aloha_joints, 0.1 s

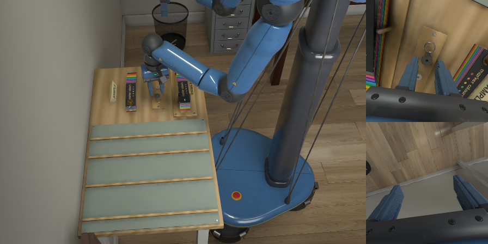R joints 33 15 98 0 -113 -33, 448 -455 94, 0 0 -100, 0 100 0, 94. L joints -29 9 95 0 -105 -44, 442 18 36, 0 0 -100, 96 29 0, 33. Torso joints 695. Base. Camera 260 1079 1121, 5 -64 -77, -100 -6 -1
[-0.502, 0.165, 1.659, -0.002, -1.827, -0.771, 0.35, 0.576, 0.268, 1.704, 0.000, -1.973, -0.576, 1.00, 0.695, 0.000, 0.000, 0.000]

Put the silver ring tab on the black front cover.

[-0.502, 0.159, 1.633, -0.002, -1.796, -0.771, 0.35, 0.576, 0.268, 1.704, 0.000, -1.972, -0.576, 1.00, 0.695, 0.000, 0.000, 0.000]
